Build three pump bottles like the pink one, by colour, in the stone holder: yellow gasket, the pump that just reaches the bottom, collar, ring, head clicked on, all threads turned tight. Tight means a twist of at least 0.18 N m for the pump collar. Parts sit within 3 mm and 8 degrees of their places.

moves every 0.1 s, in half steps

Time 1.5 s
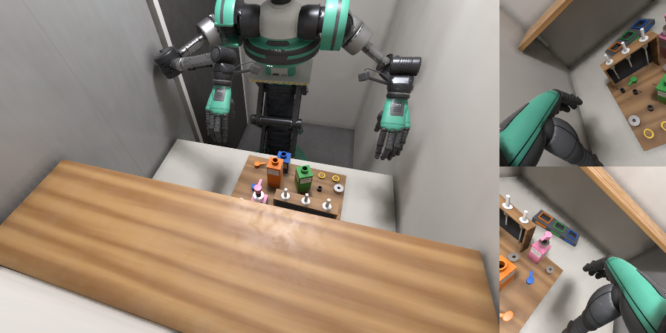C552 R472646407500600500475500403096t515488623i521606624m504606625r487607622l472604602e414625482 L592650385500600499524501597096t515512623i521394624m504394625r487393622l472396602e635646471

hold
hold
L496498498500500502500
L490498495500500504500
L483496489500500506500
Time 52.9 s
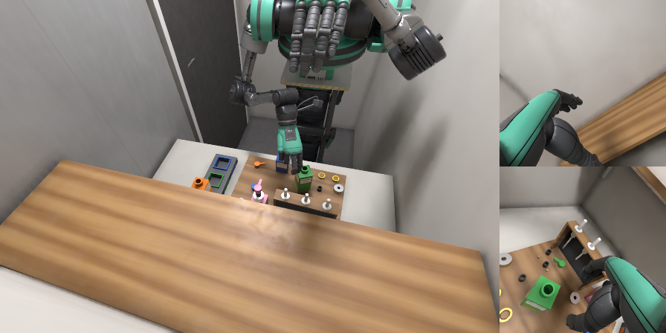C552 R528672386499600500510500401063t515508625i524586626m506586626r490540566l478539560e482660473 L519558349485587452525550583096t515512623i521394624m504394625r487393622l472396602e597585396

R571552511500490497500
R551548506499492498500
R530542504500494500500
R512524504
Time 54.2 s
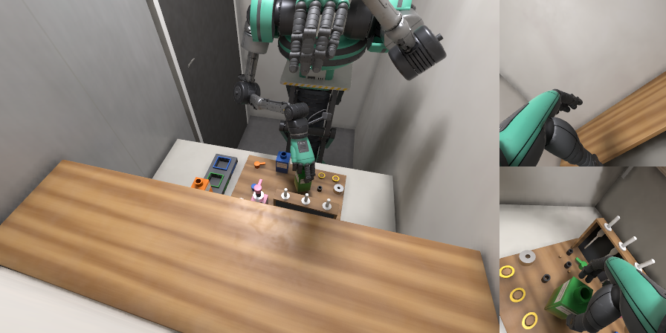C552 R538688387500600500515500401063t515508625i524586626m506586626r490540566l478539560e487663478 L519558349485587452525550583096t515512623i521394624m504394625r487393622l472396602e597585396

R500518500
R500510500
hold
hold
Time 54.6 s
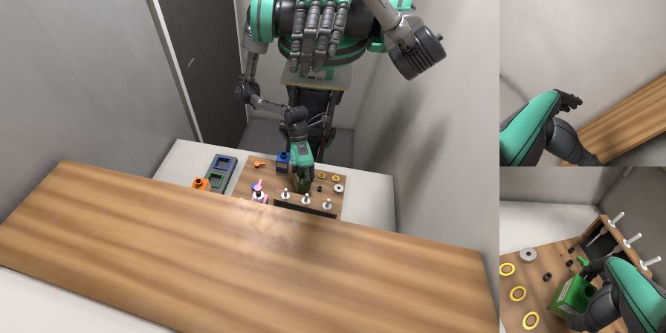C552 R538690387500600500515500401063t515508625i524586626m506586626r490540566l478539560e487663479 L519558349485587452525550583096t515512623i521394624m504394625r487393622l472396602e597585396

Rt500501500i500499500m500497500
Rt500503500i500497500m500495500
Rm500495500
Rt500503500i500496500m500495500
Rt500503500i500496500m500495500
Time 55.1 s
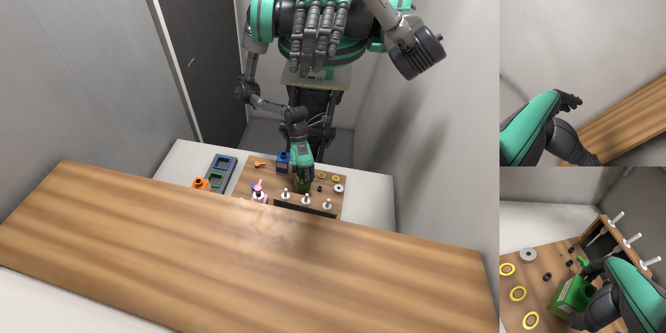C552 R538690387500600500515500401057t515510625i524583626m506581626r490540566l478539560e487663479 L519558349485587452525550583096t515512623i521394624m504394625r487393622l472396602e597585396

Rt500503500i500496500m500494500
Rt500504500i500495500m500494500
Ri500494500m500498500
Rt500499500i500494500m500500499
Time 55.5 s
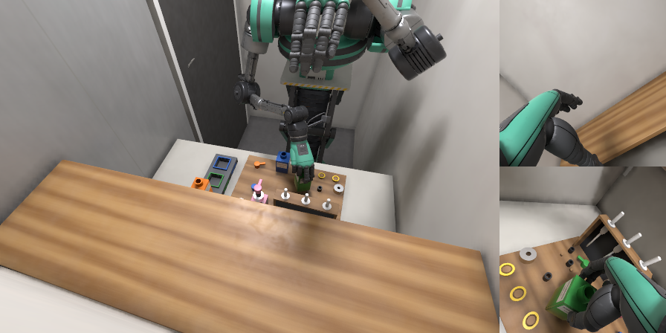C552 R538690387500600500515500401050t515512625i524577626m506576626r490540566l478539560e487663479 L519558349485587452525550583096t515512623i521394624m504394625r487393622l472396602e597585396

Ri500497499
Rt500504499m500496499
Rt501511499i499497499m500494499r500501498l501501498
R500498500t501514499i499495500m500493499r500500497
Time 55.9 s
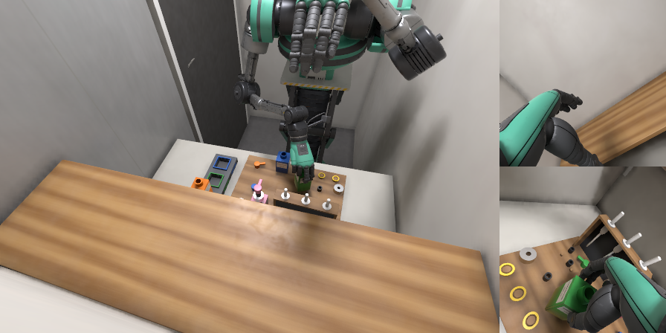C552 R538690387500600500515500401049t515512624i524575625m506575625r490540565l478539559e487663479 L519558349485587452525550583096t515512623i521394624m504394625r487393622l472396602e597585396

R500494500l501501497
R500488500i500493499m500493499r500500497
R500482500r500500497l501500498
R500476500l500500498
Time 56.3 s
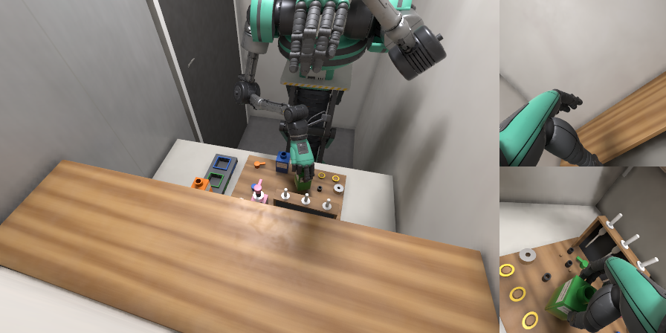C552 R538688387500600500515500401047t515512625i524575625m506575626r490540562l479540556e487663478 L519558349485587452525550583096t515512623i521394624m504394625r487393622l472396602e597585396

R500474500i499495499r500500497l500500498
R500474500e495494489
R501484502r500501497l500501498
R501494502
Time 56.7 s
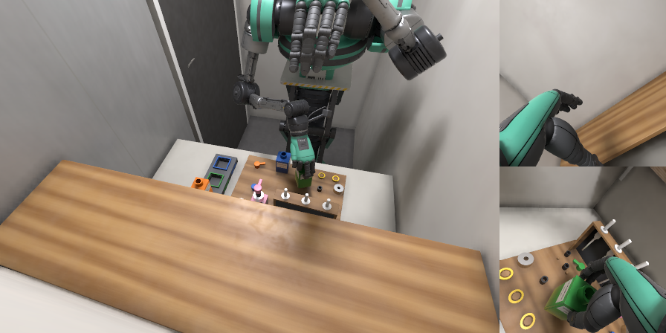C552 R538684387500600500515500401048t515512625i524575625m506574626r490540559l479540554e486662477 L519558349485587452525550583096t515512623i521394624m504394625r487393622l472396602e597585396

hold
Rt500513498r500501498l500501498
R497496500
R481488501500494500500
R461480503500486500500m500493498r500501499
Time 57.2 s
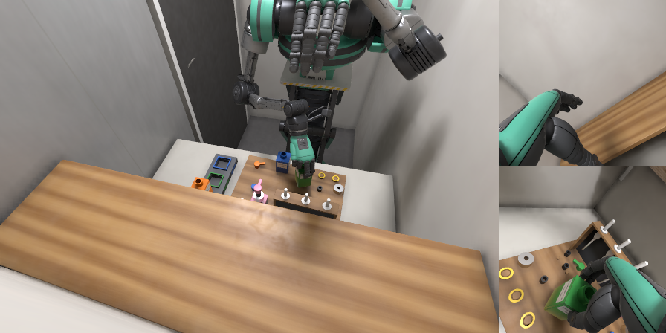C552 R536683387500600500517500401047t515512624i524575625m506575626r490542556l478542551e485662477 L519558349485587452525550583096t515512623i521394624m504394625r487393622l472396602e597585396

R433482506500476500500
R414490507500468500500
R404494509500464500500
R402494511500464500500
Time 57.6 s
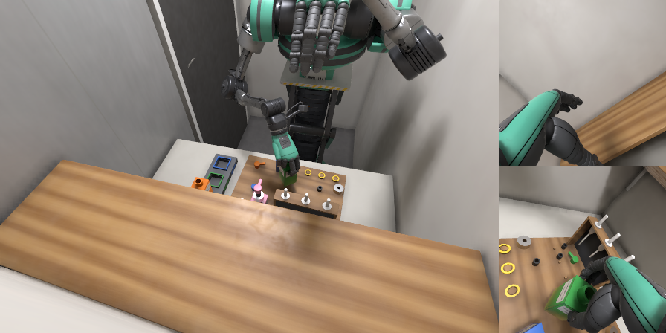C552 R523680389499600500534500406047t515512624i524575625m507574625r490542556l478542551e472658481 L519558349485587452525550583096t515512623i521394624m504394625r487393622l472396602e597585396

R402494511500464500500
R404496509501464502500
R404496509501464502500
R403494508500464500500
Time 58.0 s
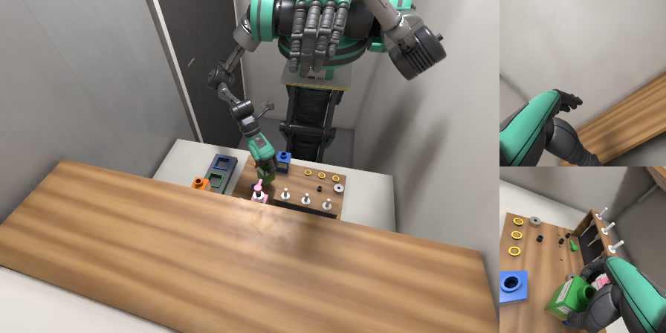C552 R500679391498600500559501419047t515512624i524575625m507574625r490542556l478542551e459650486 L519558349485587452525550583096t515512623i521394624m504394625r487393622l472396602e597585396

R403494508500464500500
R404494509500464500500
R404494509500464500500
R404496509500464500500
